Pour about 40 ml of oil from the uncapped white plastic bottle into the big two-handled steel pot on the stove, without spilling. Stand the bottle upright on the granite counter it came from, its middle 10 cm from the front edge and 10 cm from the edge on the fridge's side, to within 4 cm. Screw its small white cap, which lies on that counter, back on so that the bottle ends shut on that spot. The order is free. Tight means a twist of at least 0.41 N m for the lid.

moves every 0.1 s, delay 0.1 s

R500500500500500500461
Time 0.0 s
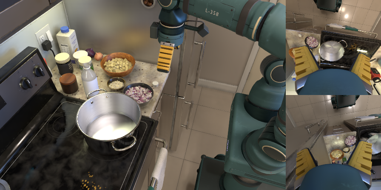C545 R563608481500600500467500405087e646570468 L522609393500600500467500405087e585569338

R499502500 L499501501501501501500
R498504500 L497503503502502502500
R496509500 L493505507503503505500
R494514501500499500500 L488508512505505507500
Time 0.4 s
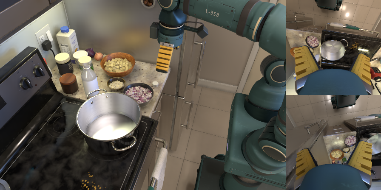C545 R563610481500600500467500405086e646570468 L521610394498600502466501406087e585569337

R492519502 L485511516508507509500
R490525501500499500500 L482514518510509512500
R488529501 L481515519510510513500
R487531501500499500500 L481515519510509513500
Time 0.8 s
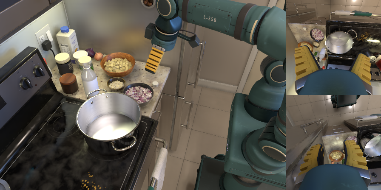C545 R559619481500600500469500405050e643570469 L514615401483597515454506411087e585570337

R487532501 L481514520511509513500
R486534501500498501500 L481514520511510513500
R486534501 L481515520511510513500
R486533501500499500500 L480515520511509514500
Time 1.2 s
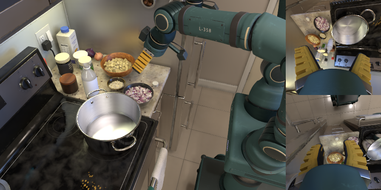C545 R554632481500600500470500404050e637570472 L507621409471591530442509419087e584570338

R487533502500499500500 L481514520511509514500
R487533502 L481514520510510513500
R486533501500499500500 L481515519510510513500
R486532501500498500500 L481514519511509513500
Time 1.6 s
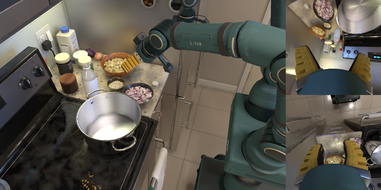C545 R548647482500600500472500404050e628572474 L498627418460578548430507429087e579571339

R486533501 L481516520511509513500
R486533501500499501500 L480517520510508513500
R486533502500499501500 L478519521509503511500
R486533502500499500500 L477522523508498510500
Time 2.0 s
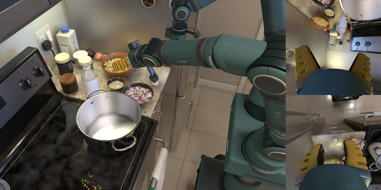C545 R541663483500600500474500403050e617576477 L488635428453559566420502441087e569575340

R485532503500499500500 L475527526507494509500
R485531504 L473530527506489508500
R484532504 L472534529506486507500
R483531506 L472534530505485507500
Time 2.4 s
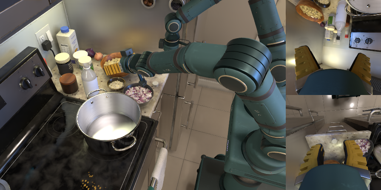C545 R534678484501600500475500403050e606581480 L477647439439546564427498432087e556582349

R482530506 L472534528505484507500e478524550
R482530506501499501500 L473534528505484507500e478529549
R483529506 L472535528505484506500e480535551
R484526506 L472534529505484506500e483539551
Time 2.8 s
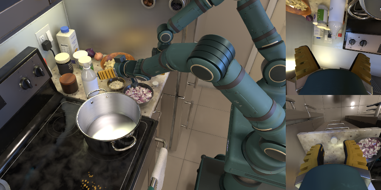C545 R526691486500600500476500403050e594589483 L464662451421534551445497417087e546593371

R486522505 L475531527504485506500e487541546
R488518504 L478528524504487506500e490541542
R492513503 L483521518504490504500
R495508501 L489514512503493503500
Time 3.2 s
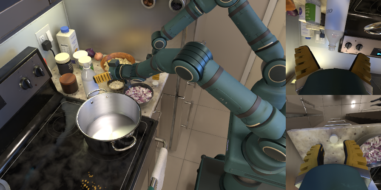C545 R520701488500600500476500403050e586597484 L454676462410525536463499407087e539610390

R498504500 L495507506501496502500
hold
R500500500
hold
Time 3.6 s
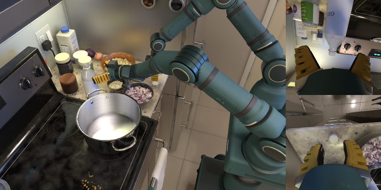C545 R519702489500600500476500403050e584599485 L451678465408522531468500405087e539616396

hold
R500503500 L496502501
R500506500 L492504503
R499511500 L485507505
R499516500 L480509507
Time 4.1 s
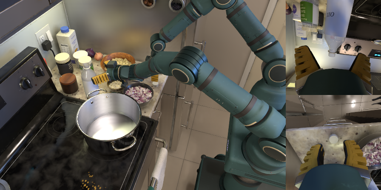C545 R519703489500600500476500403050e583599485 L450679465408522532468500405087e538618397

R499519500 L480513507
R499519501 L482515506
R500517501 L486517504
R500514500 L490518503
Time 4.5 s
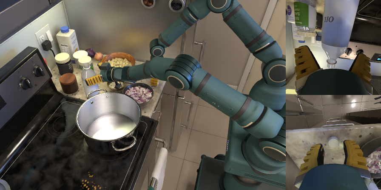C545 R519711489500600500476500403050e580604485 L441684468408522531468500405087e535629400

R500512499 L493518502
R500509500 L495516502
R499505500 L497511501
R500503500 L498507500
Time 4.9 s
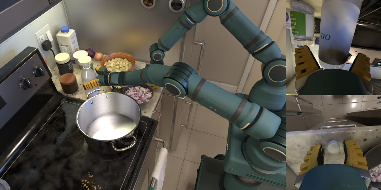C545 R519717489500600500476500403050e577607486 L437692469408522532468500405087e534638402

L499504500
hold
hold
hold
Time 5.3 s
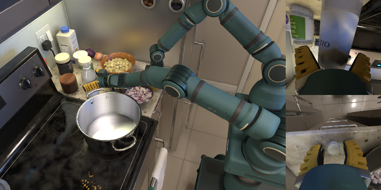C545 R519717489500600500476500403050e577607486 L437694469408522532468500405087e534640403

hold
R500500500499500500460 L500500500500500500460
R500500500499500500460 L500500500500500500460
R500500500500500500460 L500500500500500500460
R500500500501500500460
R500500500500500500471 L500500500500500500460
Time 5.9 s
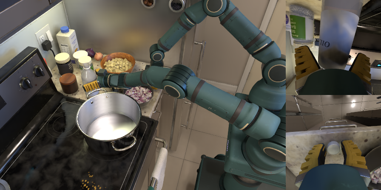C545 R519717489500600500476500403029e577607486 L437694469408522532468500405084e534640403

L500500500500500500460
R500502500 L500500500500500500490
L500500500500500500490
R500499500 L500497500500500499490
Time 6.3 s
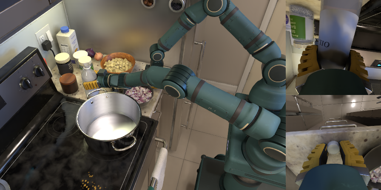C545 R519717489500600500476500403027e577607486 L437694469408522532467500405065e534640403

R500494500500498500500 L501491500
R500484500500495500500 L502479500
R501474500500492500500 L503467500
R501468500500491500500 L504460500
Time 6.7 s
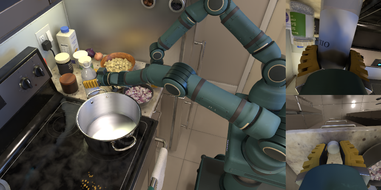C545 R519714489500600500480500402027e579605486 L437690469408523532467500405065e534636402

R500467500500490499500 L504460501
R500473500500491499500 L502466500
R500481500500494500500 L502476500
R500489500500497500500 L501487500
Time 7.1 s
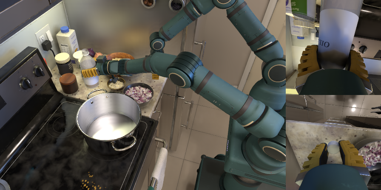C545 R519700489500600500494500400027e585599486 L439674469408523532467500405065e537624400

L500495500
hold
L500499500
hold
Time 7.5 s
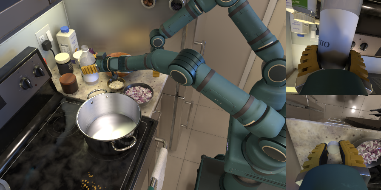C545 R519698489500600500497500400027e586598486 L439670469408523532467500405065e538622400

hold
hold
R500497500500498500500 L501496499499500501500
R501494500500496500500 L502490497496500502500
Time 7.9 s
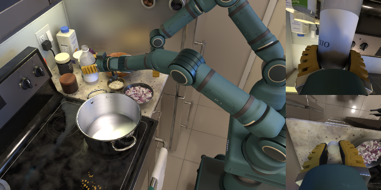C545 R519698489500600500496500400027e586598486 L439670469408523532467500405065e538622400

R502489501500493500500 L504482494492500503500
R503484501500490500500 L506477490489500504500
R503479501500486500500 L507474483486501506500
R503477500500484500500 L507477477484502507500
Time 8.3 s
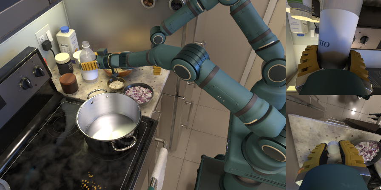C545 R519693489500600500507500400027e588596486 L441664467407522529468488406065e541616399

R503476500500484500500 L506483469484503507500
R503475501500483500500 L505488463484504507500e504474475
R504474501500483500500 L505492457484505507500
R503475500500483500500 L505495455484505507500
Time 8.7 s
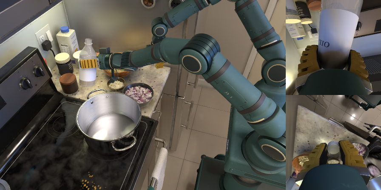C545 R521682490500600500532500405027e594592487 L444656454406519528466462414065e544604392

R503476501500483500500 L505497454484505507500
R503475502500483500500 L505498454484506507500
R504474501500483500500 L505500453484505508500
R504475500500483500500 L506503453484504508500
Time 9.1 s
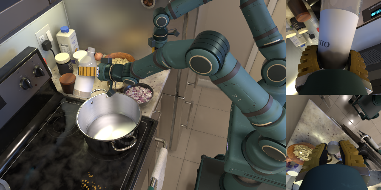C545 R522671490500600500555500417027e599588487 L446654434407517532465439429065e546595379

R503475501500483500500 L507507453483502508500
R503475502500483499500 L507511454483501509500
R503476501500484499500 L507513455484500509500
R503475500500484500500 L507515453484500509500
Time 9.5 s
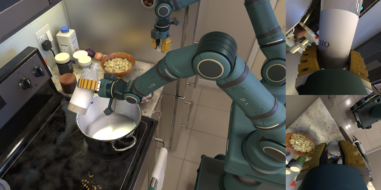C545 R524660490500600500575500434027e604585486 L449657413406513532471420448065e547590369

R503475500500483500500 L508514453484500509500
R504476501500484500500e508498502 L508513455485500509500
R503479502500486500500 L507513460486500508500
R502483501500488500500 L505511466488500507500
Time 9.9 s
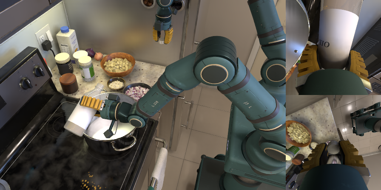C545 R525649490500600500589500454027e608583486 L453663393405508529483406469065e546590364

R501488500500492500500 L504508476491500505500
R501493500500495500500 L502505484494500503500
R501497500 L501502494497500502500
hold
